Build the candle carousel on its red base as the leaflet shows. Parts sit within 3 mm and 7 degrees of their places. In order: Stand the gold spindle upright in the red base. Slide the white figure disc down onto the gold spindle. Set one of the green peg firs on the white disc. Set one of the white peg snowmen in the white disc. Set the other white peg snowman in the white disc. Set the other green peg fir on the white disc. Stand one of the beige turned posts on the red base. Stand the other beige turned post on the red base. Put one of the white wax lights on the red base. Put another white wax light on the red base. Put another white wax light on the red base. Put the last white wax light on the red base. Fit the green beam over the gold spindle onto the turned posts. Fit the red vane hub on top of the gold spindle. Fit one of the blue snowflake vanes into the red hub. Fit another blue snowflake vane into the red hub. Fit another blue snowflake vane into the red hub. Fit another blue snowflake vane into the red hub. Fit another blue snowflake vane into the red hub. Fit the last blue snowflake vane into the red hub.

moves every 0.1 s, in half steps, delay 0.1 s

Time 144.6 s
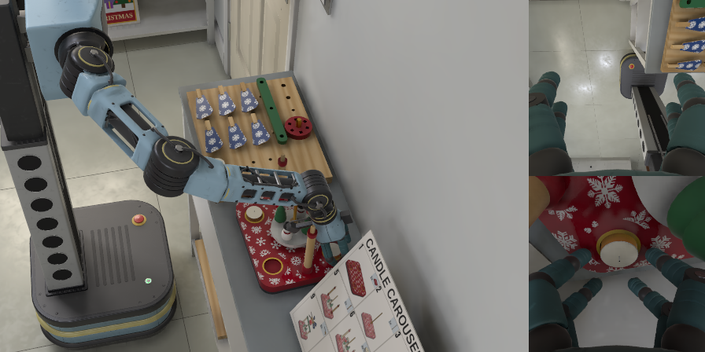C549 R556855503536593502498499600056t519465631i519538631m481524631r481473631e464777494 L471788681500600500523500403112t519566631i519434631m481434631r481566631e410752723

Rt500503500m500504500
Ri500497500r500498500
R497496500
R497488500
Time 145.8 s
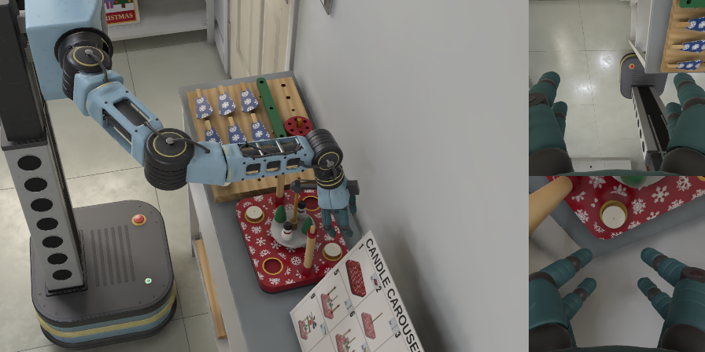C549 R554827505527596494524499597048t519468631i519532631m481532631r481468631e464770492 L471788681500600500523500403112t519566631i519434631m481434631r481566631e410752723

R454370535509564521500
R439392546510564520500
R422416556512562519500
R405444570513562518500
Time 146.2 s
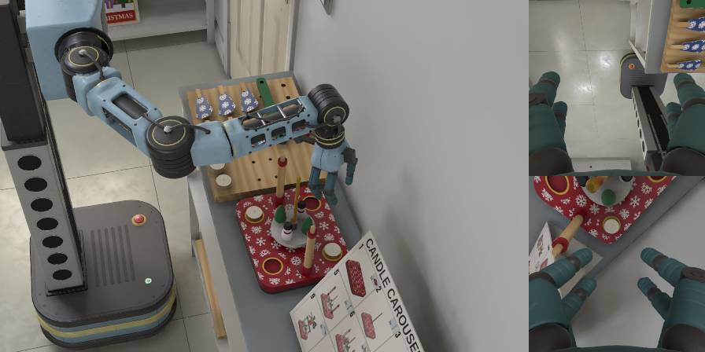C549 R546807511514599492558499581048t519468631i519532631m481532631r481468631e466763494 L471788681500600500523500403112t519566631i519434631m481434631r481566631e410751723

R389472582515560516500
R376500589515554516500
R370522593514544512500
R372546592510532510500
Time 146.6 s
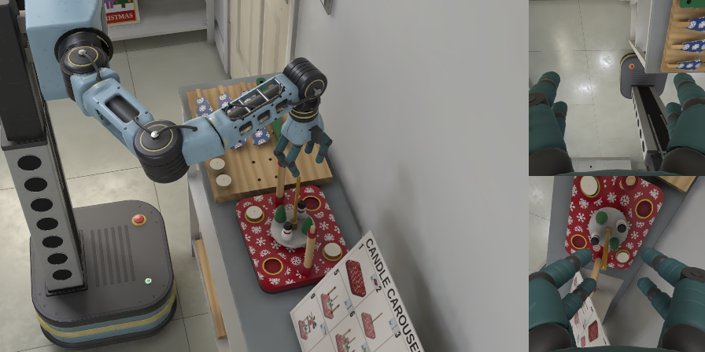C549 R528802524504600496581499558048t519468631i519532631m481532631r481468631e461762490 L471788681500600500523500403112t519566631i519434631m481434631r481566631e410751723

R378570587
R386590581
R394606575
R400616570
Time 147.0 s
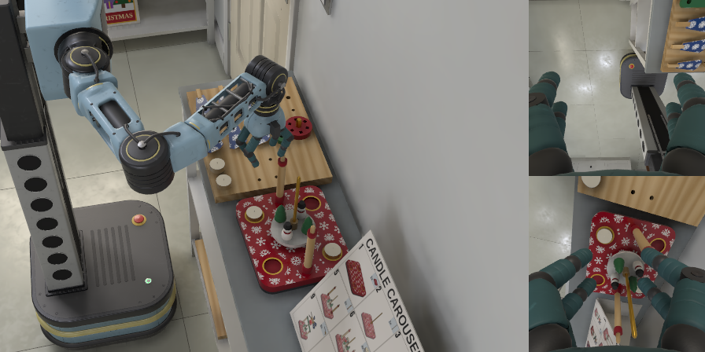C549 R509814538502600498587499549048t519468631i519532631m481532631r481468631e455765485 L471788681500600500523500403112t519566631i519434631m481434631r481566631e410751723

R406624568e500520500
R414626562e509520506
R424622555e516526511
R441604542
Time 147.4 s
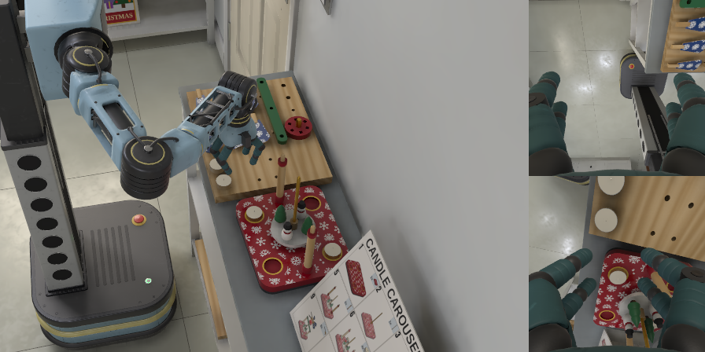C549 R494834549501600499587500549048t519468631i519532631m481532631r481468631e454768485 L471788681500600500523500403112t519566631i519434631m481434631r481566631e410751723

R459578526
R478550514
R486526505
R494510502
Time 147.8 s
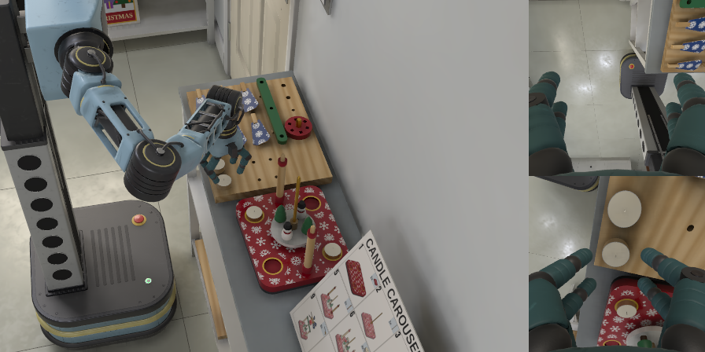C549 R488847553500600499587500549048t519468631i519532631m481532631r481468631e456772487 L471788681500600500523500403112t519566631i519434631m481434631r481566631e410752723

hold
hold
R499508498t500505500i500495500m500495500r500505500
R499518498
R499532498t500505500i500495500m500495500r500505500
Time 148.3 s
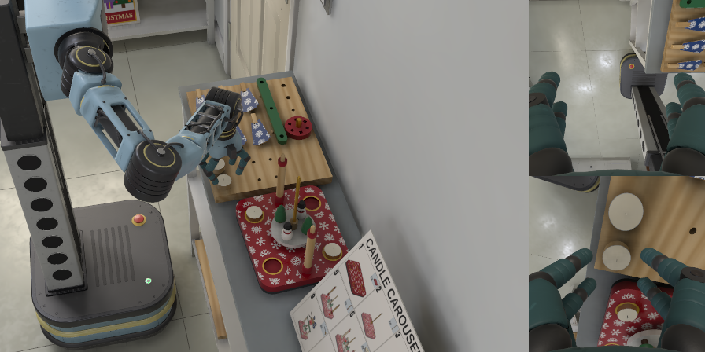C549 R488848553500600500587500549047t519469631i519531631m481531631r481469631e456773487 L471788681500600500523500403112t519566631i519434631m481434631r481566631e410752723

R497540500
R497538500t500506499i500491498m500492498r500508498
R497530500t500502499i500496499m500497499r500503499
R500518500502500499500t500505499i500492498m500492498r500508498
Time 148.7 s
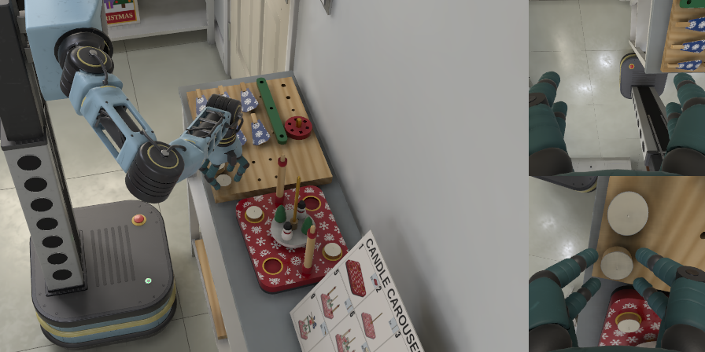C549 R488854553500600499587500549035t519475631i519526631m481526631r481474631e457775488 L471788681500600500523500403112t519566631i519434631m481434631r481566631e410752723

Rt500499501i500502501m500502501r500498501
Rt500498501i500503501
R497500500
hold
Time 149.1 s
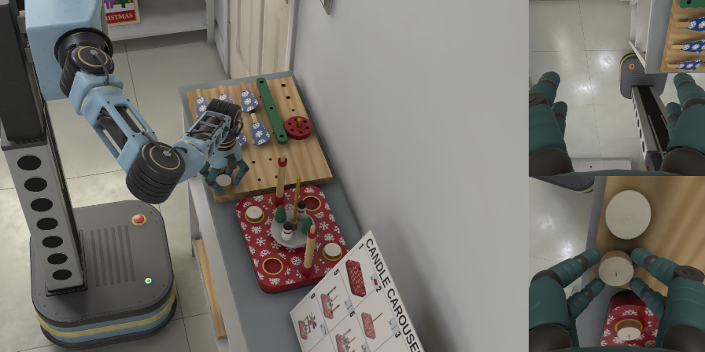C549 R488856553500600500587500549031t519476631i519523631m481523631r481477630e457775488 L471788681500600500523500403112t519566631i519434631m481434631r481566631e410752723

hold
R497498500t500505500i500495500m500495500r500505500
hold
Rt500506500i500495500m500495500r500505500
Rt500505500i500495500m500495500r500505500
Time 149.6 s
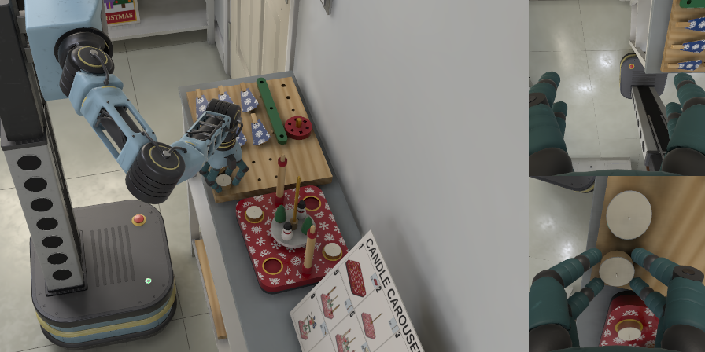C549 R488856553500600500587500549027t519478631i519522631m481522631r481478631e457775488 L471788681500600500523500403112t519566631i519434631m481434631r481566631e410752723

Rt500505500i500495500m500495500r500505500
Rt500506500i500495500m500495500r500505500
Rt500501500i500499500m500499500r500501500
Rt500503498i500495498m500495498r500505498
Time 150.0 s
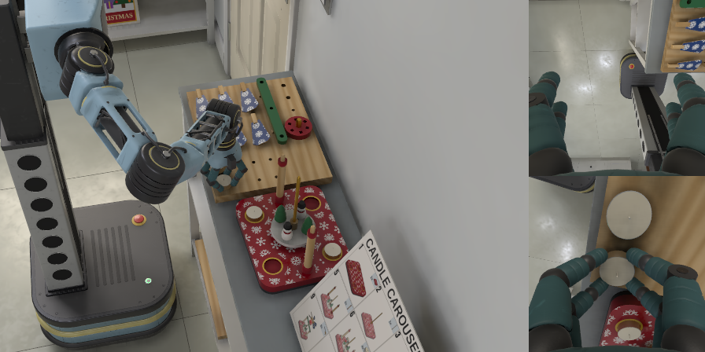C549 R488856553500600500587500549017t519484632i519517631m481518631r481483631e457775488 L471788681500600500523500403112t519566631i519434631m481434631r481566631e410752723

Rt500506497i500489496m500489496r500510496
Ri500490496
R497498500498500501500m500491497
Rr500508497
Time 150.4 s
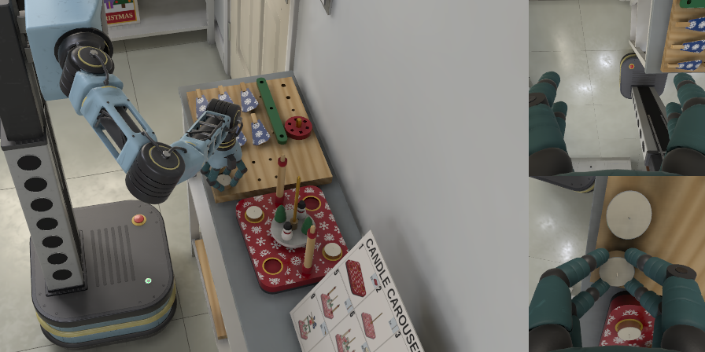C549 R488856553500600500587500549015t519485631i519516631m481516631r481484630e457775488 L471788681500600500523500403112t519566631i519434631m481434631r481566631e410752723

hold
hold
hold
R499488498
R500476497
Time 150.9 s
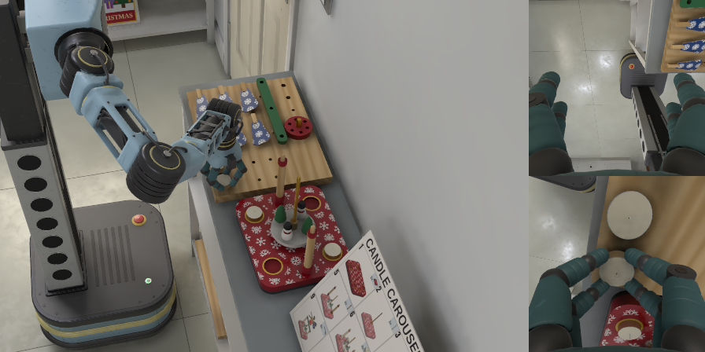C549 R487856553500600499587500549014t519485631i519515631m481516631r481484630e458775488 L471788681500600500523500403112t519566631i519434631m481434631r481566631e410752723

R504464489502502499500
R512458476500506500500
R524464449500514500500
R534474426501520502500
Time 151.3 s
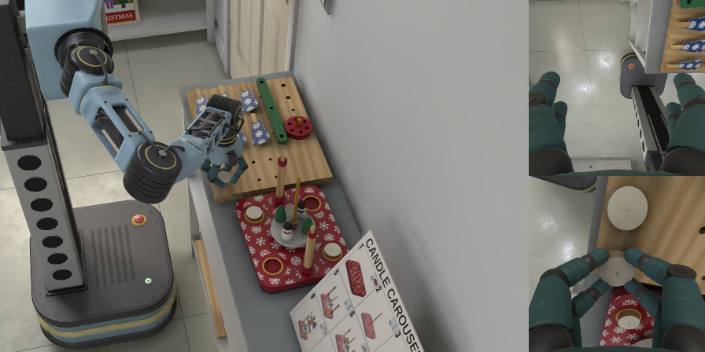C549 R488851552500600500588500548014t519485631i519515631m481516631r481484630e456774486 L471788682500600500523500403112t519566631i519434631m481434631r481566631e410752723

R540486407501526502500
R538494398500530500500
R532500393500532500500
R525504391500534500500
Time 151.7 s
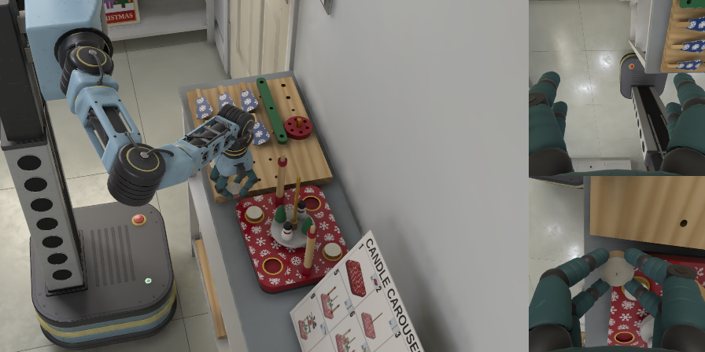C549 R495848538499600501593501536014t519485631i519515631m481516631r481484630e448770482 L471788681500600500523500403112t519566631i519434631m481434631r481566631e410752723

R514508389500534500500
R507508387499534498500
R505508388499532498500
R515508391499528498500
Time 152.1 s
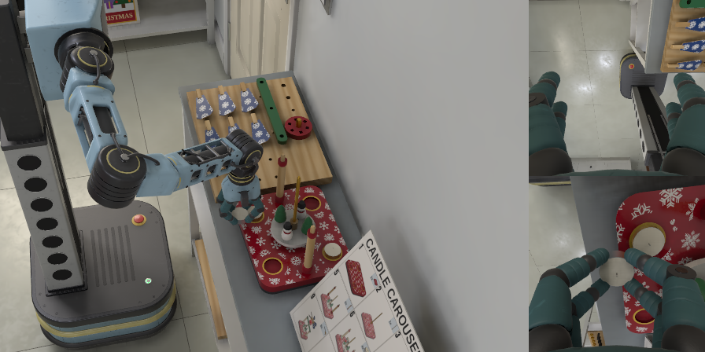C549 R498850520499600501599501517014t519485631i519515631m481516631r481484630e440767478 L471788681500600500523500403112t519566631i519434631m481434631r481566631e410752723

R535508401499520498500
R556508412500514500500
R574508426
R580508440
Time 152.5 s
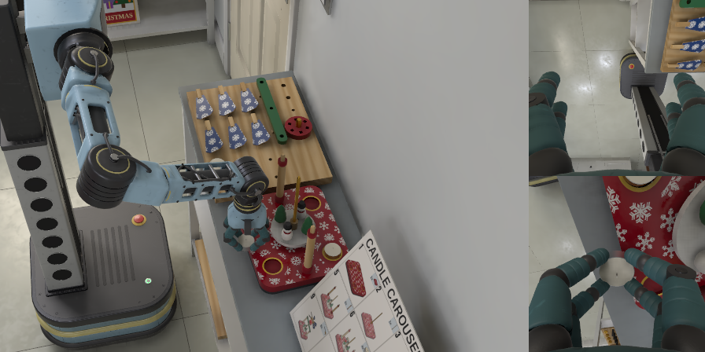C549 R503851503500600502600500504014t519485631i519515631m481516631r481484630e438766477 L471788681500600500523500403112t519566631i519434631m481434631r481566631e410752723

R570508457
R552506473
R530502487
hold
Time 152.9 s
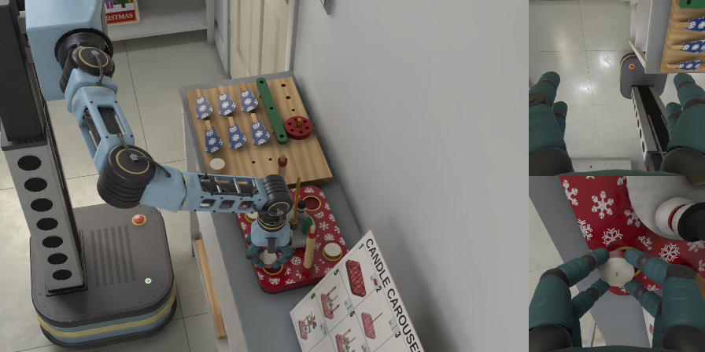C549 R515853494499600502600501502014t519485631i519515631m481516631r481484630e446770481 L472788681500600500523500403112t519566631i519434631m481434631r481566631e410752723

hold
hold
hold
hold
R498500501
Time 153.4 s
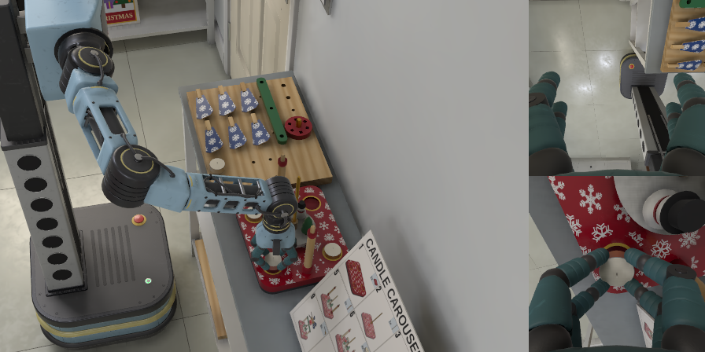C549 R517853493499600501600501502014t519485631i519515631m481516631r481484630e447770481 L471788681500600500523500403112t519566631i519434631m481434631r481566631e410752723

R498504501
R497508502500500497500
R497508502
R497508502
R498508501
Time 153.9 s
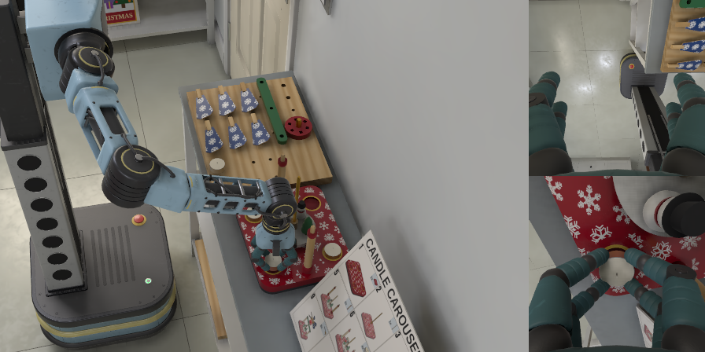C549 R517854494500600502600500502014t519485631i519515631m481516631r481484630e447770481 L471788681500600500523500403112t519566631i519434631m481434631r481566631e410752723

R498510501
R498510501
R498508501
hold
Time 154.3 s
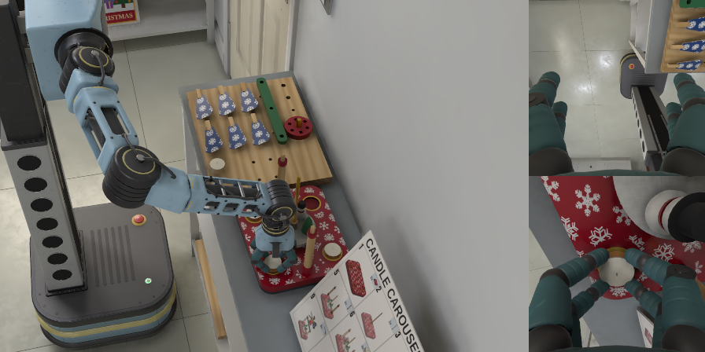C549 R517856494501600502600499502014t519485631i519515631m481516631r481484630e447771481 L471788681500600500523500403112t519566631i519434631m481434631r481566631e410752723

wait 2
Rt499504499i501494498m501493498r501506498
Rt500501499i500498499m500498499r500502499
Rt500499500i500501500m500501500r500499500
Rt500497500i500503500m500503500r500497500
Rt500495500i500505500m500505500r500495500
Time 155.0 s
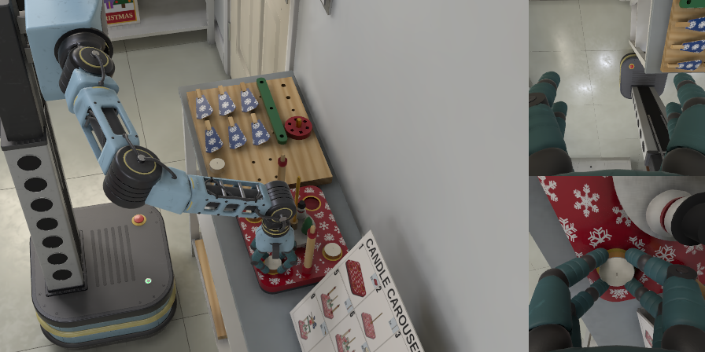C549 R517857494501600502600499502016t519484630i519516631m481517631r481483631e448771482 L471788681500600500523500403112t519566631i519434631m481434631r481566631e410752723

Rt500491500i500509500m500508500r500491500
Ri500507500r500493500
Rt500496500i500504500r500496500
hold
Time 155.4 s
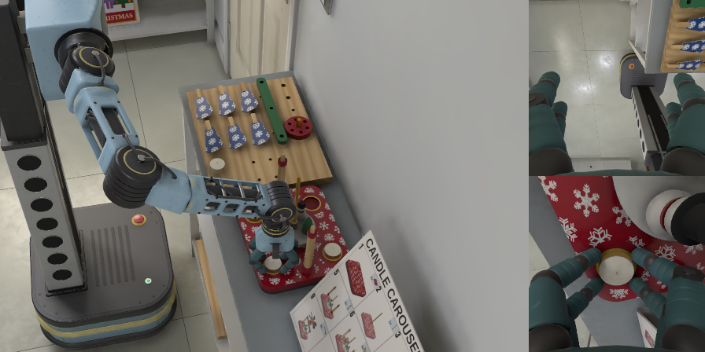C549 R517857494501600502600499502032t519476631i519524631m481523631r481476631e448771482 L471788681500600500523500403112t519566631i519434631m481434631r481566631e410752723

hold
R498496501
R497486500
R496472501
R486452508497498500500
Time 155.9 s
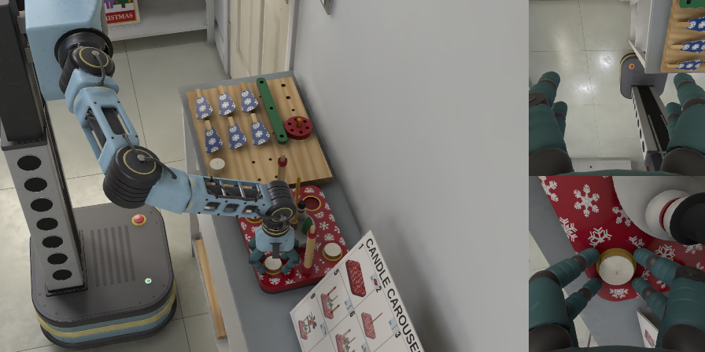C549 R517856494501600502600499502034t519475631i519525631m481525631r481475631e447771481 L471788681500600500523500403112t519566631i519434631m481434631r481566631e410752723

R473438521493496500500
R447438543487492500500
R425448567482488499500
R409468592474486499500
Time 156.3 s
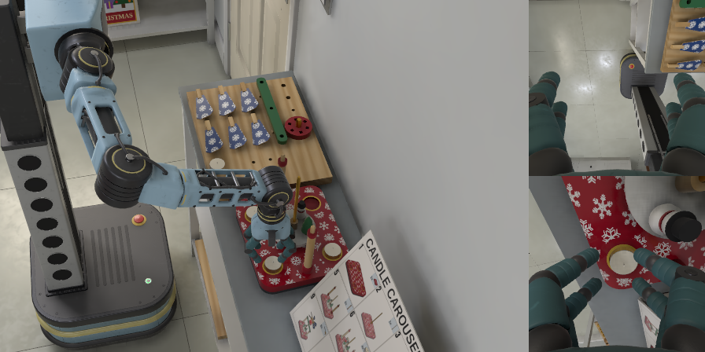C549 R514847496501600498600499504034t519475631i519525631m481525631r481475631e443768479 L471788681500600500523500403112t519566631i519434631m481434631r481566631e410752723

R405484610470484500500
R414494628469482499500
R427498643468480497500e568526526
R444502651469482496500e601536547
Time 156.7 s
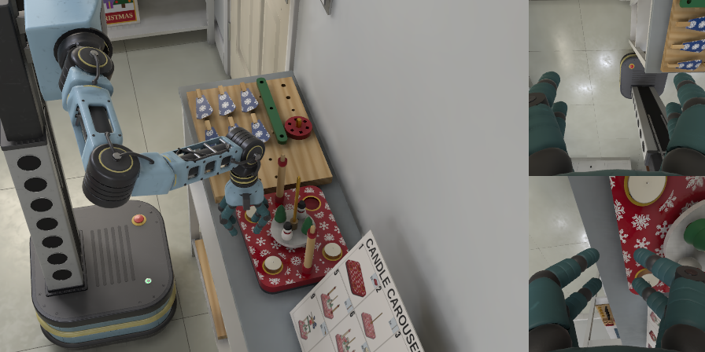C549 R499843513503598482599500513034t519475631i519525631m481525631r481475631e440767478 L471788681500600500523500403112t519566631i519434631m481434631r481566631e410752723

R457502655472484496500e626540570
R464504655479488496500
R465504652488492497500
R463506641493494498500
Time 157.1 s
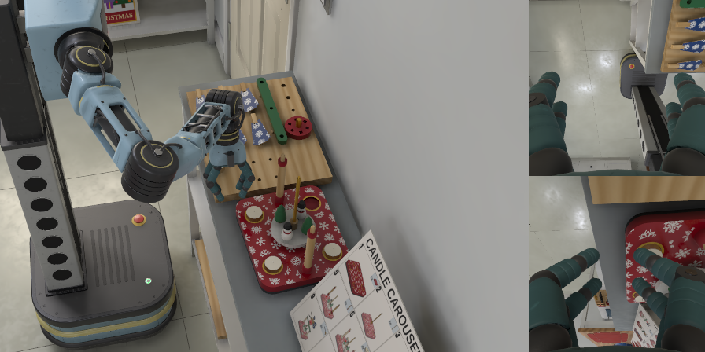C549 R491844538508594467597500523034t519475631i519525631m481525631r481475631e458773488 L472788681500600500523500403112t519566631i519434631m481434631r481566631e410751723

R462506622
R466508591
R474506562
R484506532e519506531
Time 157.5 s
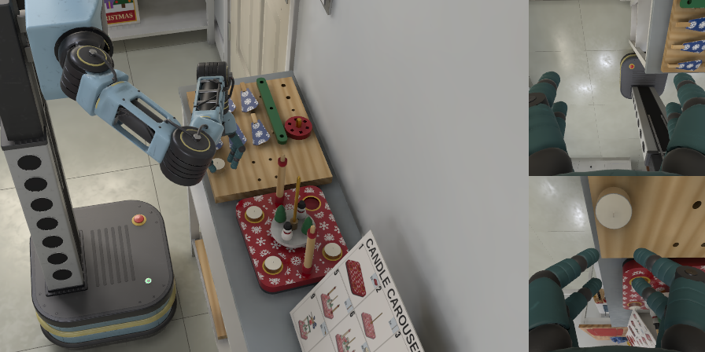C549 R486845559510593463597500525034t519475631i519525631m481525631r481475631e472780504 L471788682500600500523500403112t519566631i519434631m481434631r481566631e410751723

hold
R497500502
hold
hold
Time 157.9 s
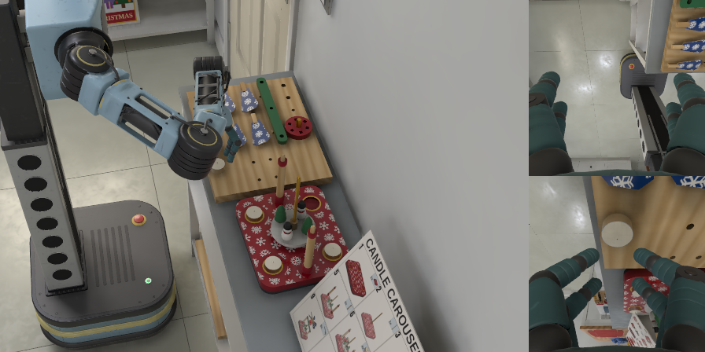C549 R484846563509593464597500525034t519475631i519525631m481525631r481475631e475781508 L471788682500600500523500403112t519566631i519434631m481434631r481566631e410751723

Rt500493500i500507500m500507500r500493500
hold
hold
hold
hold
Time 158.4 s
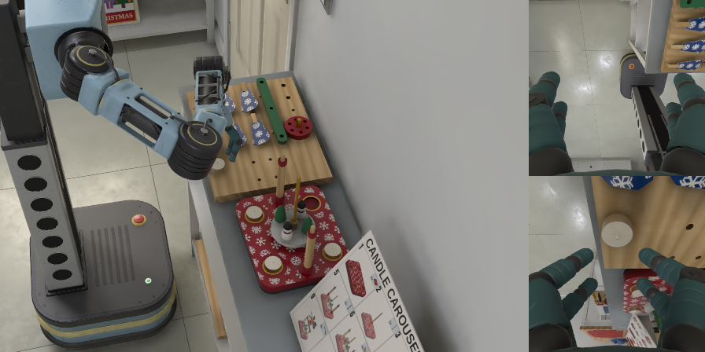C549 R484846563509593464597500525046t519468631i519531631m481531631r481469631e475781508 L471788682500600500523500403112t519566631i519434631m481434631r481566631e410751723

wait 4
R499500498
hold
hold
R498510497
R498520497500502500500
R499534498
R499542498
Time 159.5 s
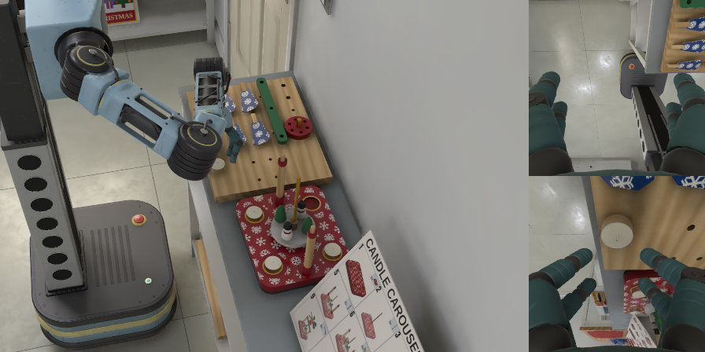C549 R484847563509593464597500525047t519468631i519531631m481532631r481468631e474781508 L471788682500600500523500403112t519566631i519434631m481434631r481566631e410751723

R499540498
R499532498
hold
R497508500
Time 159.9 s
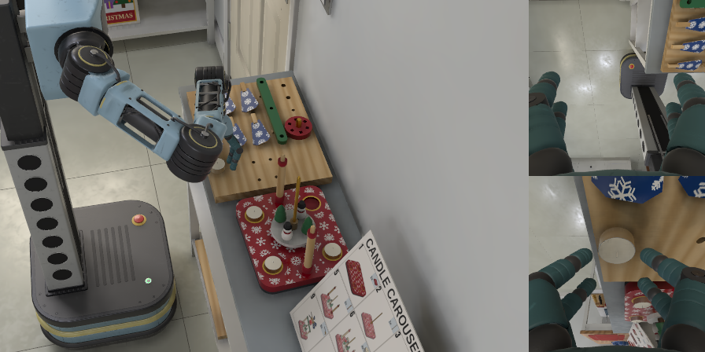C549 R484854563509593464597500524047t519468631i519531631m481532631r481468631e474784509 L471788682500600500523500403112t519566631i519434631m481434631r481566631e410751723

hold
hold
hold
Rt500505500i500495500m500495500r500505500
R500498500
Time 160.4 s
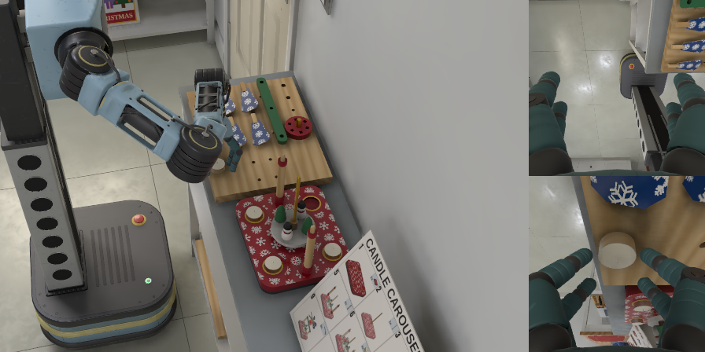C549 R484855563509593464597500525047t519468631i519531631m481532631r481468631e474785509 L471788682500600500523500403112t519566631i519434631m481434631r481566631e410751723

Rm500495500
Rt500504500i500495500m500495500r500505500
Rt500504500m500495500r500505500
Rt500504500i500495500m500495500
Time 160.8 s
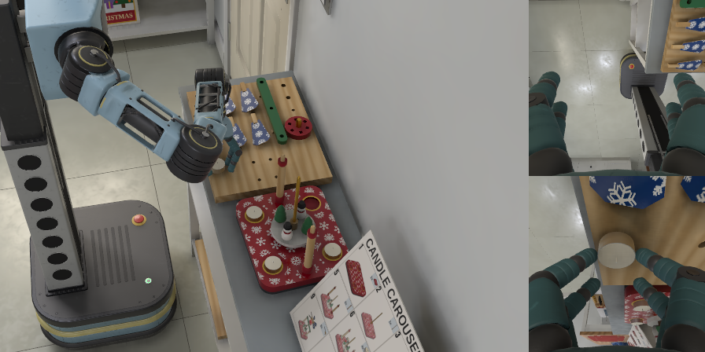C549 R484855563509593464597500525036t519474631i519526631m481526631r481474631e474785509 L471788682500600500523500403112t519566631i519434631m481434631r481566631e410751723

Rt500499500i500501500m500495500r500504500
Rm500495500r500504500
Rm500495500r500504500
Rm500495500r500504500
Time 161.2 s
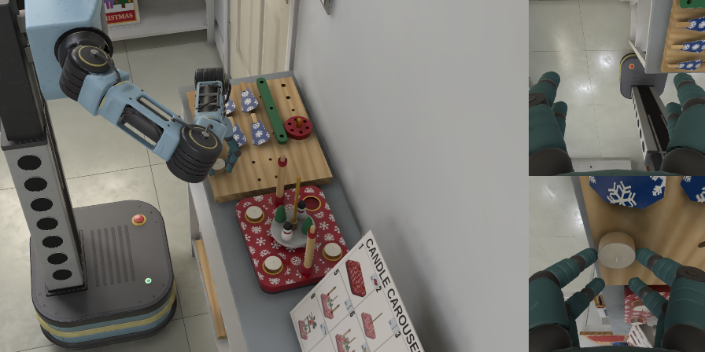C549 R484855563509593464597500525037t519473631i519527631m481520631r481479631e474785509 L471788682500600500523500403112t519566631i519434631m481434631r481566631e410751723

Rm500495500r500504500
Rm500495500r500504500
Rm500495500r500504500
Rm500495500r500504500
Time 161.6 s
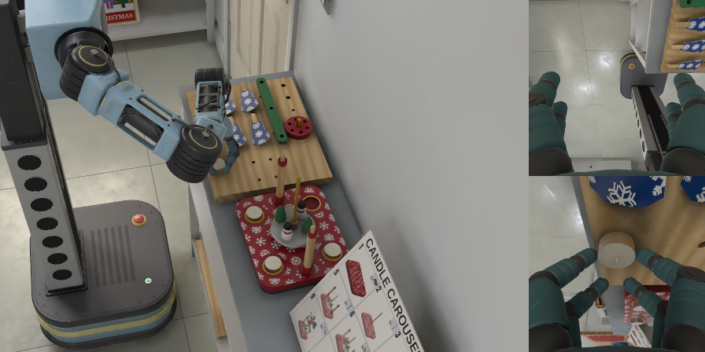C549 R484855563509593464597500525038t519473631i519527631m481514631r481483631e474785509 L471788682500600500523500403112t519566631i519434631m481434631r481566631e410751723

Rm500495500r500504500
Rm500495500r500504500
Rm500495500r500498500
Rm500495500
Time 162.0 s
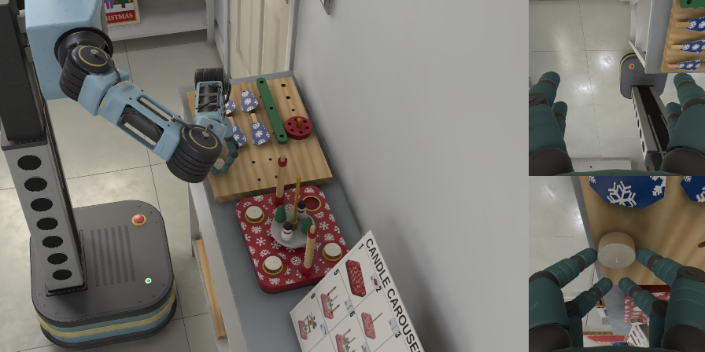C549 R484855563509593464597500525038t519473631i519527631m481509631r481488631e474785509 L471788682500600500523500403112t519566631i519434631m481434631r481566631e410751723

Rt500501500i500497500m500498499r500502500
Rt500505499i500492498m500495497r500509497
Rt500504500i500495500m500498500r500504500
Rt500499500i500501500r500503501
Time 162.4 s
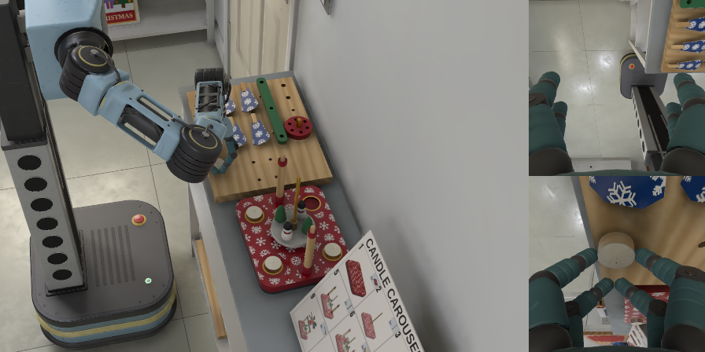C549 R484855563509593464597500525035t519474631i519525631m481504630r481490630e474785509 L471788682500600500523500403112t519566631i519434631m481434631r481566631e410751723

Ri500501500r500502501
Rr500504500
Rr500505500
Ri500498500r500502499
Rt500504499i500493499m500493497r500506497
Rt500504500i500495500m500499499r500504499
Rt500501500i500499500m500498499r500503499
Rt500503499i500494498m500493497r500507497
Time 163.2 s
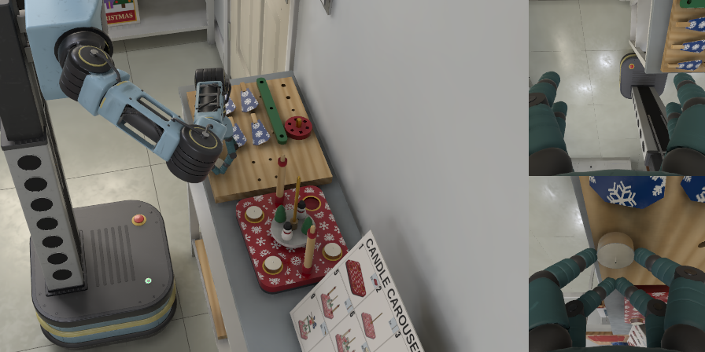C549 R484855563509593464597500525035t519474631i519525631m481505631r481492631e474785509 L471788682500600500523500403112t519566631i519434631m481434631r481566631e410751723

Rt500507498i500488496m500487494r500512494
Rt500508498i500487496m500486493r500513494
Rt500508498
Ri500488497r500513494
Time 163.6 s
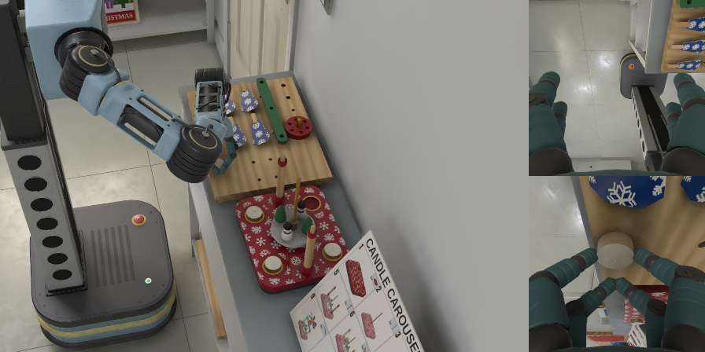C549 R484855563509593464597500525033t519474630i519523631m481504631r481493631e474785509 L471788682500600500523500403112t519566631i519434631m481434631r481566631e410751723

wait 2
R499488498
R500476497
R508466494
R523462490
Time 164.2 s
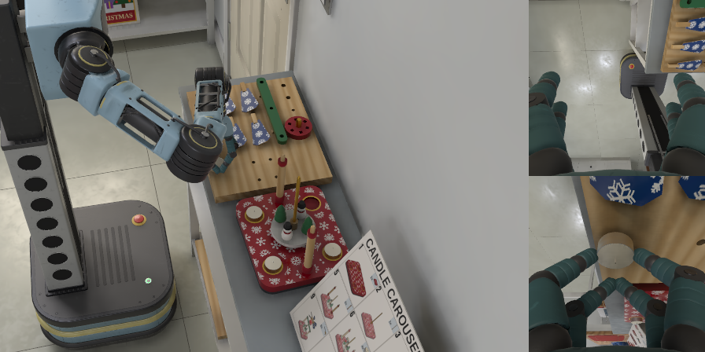C549 R484853563509593464597500525033t519474630i519524631m481504631r481493631e474784509 L471788682500600500523500403112t519566631i519434631m481434631r481566631e410751723

R550466493
R577470499
R596478508
R605486516e525486536
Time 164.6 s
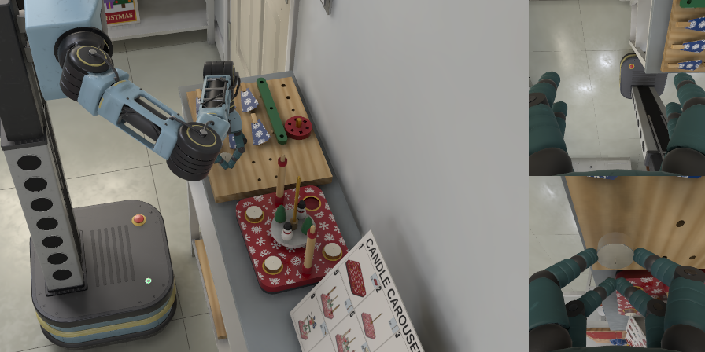C549 R491848562509593464597500524033t519474630i519524631m481504631r481493631e475781508 L471788682500600500523500403112t519566631i519434631m481434631r481566631e410751723

R608490516e526488541
R609492515e525488543
R608492506500504497500
R608492496500510497500
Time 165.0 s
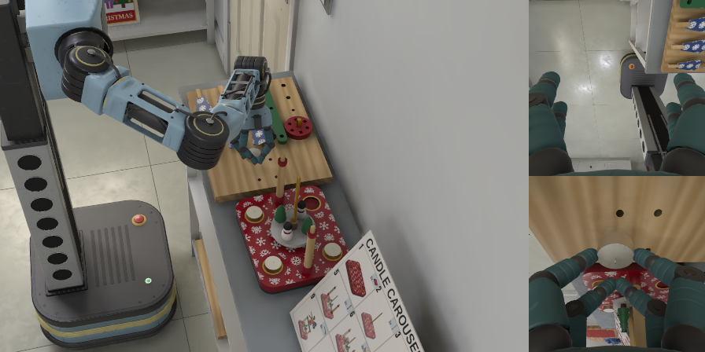C549 R509846565508593464597501524033t519474630i519524631m481504631r481493631e479779514 L471788682500600500523500403112t519566631i519434631m481434631r481566631e410751723

R604492479500520497500
R597492459502528499500
R584490439502534499500
R571490421500538497500
